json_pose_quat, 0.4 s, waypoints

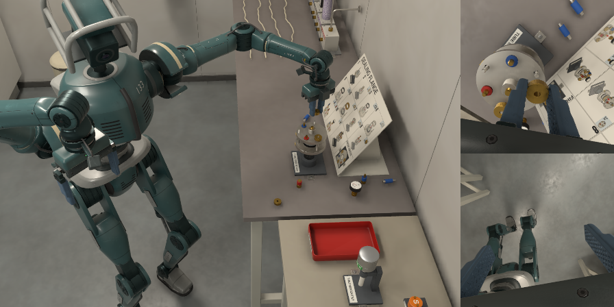R 388 -278 543, 0 0 -100, 0 -100 0, 110. L 391 601 223, 0 1 -100, 29 96 1, 24. Base. Camera 1142 -597 1337, -51 51 -69, 73 69 -3
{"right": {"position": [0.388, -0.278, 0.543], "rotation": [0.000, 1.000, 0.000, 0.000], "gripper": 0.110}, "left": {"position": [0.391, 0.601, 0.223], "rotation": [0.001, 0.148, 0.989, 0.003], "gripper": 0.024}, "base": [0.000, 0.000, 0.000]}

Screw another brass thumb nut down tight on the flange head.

{"left": {"position": [0.391, 0.600, 0.195], "rotation": [0.001, 0.149, 0.989, 0.003], "gripper": 0.001}}
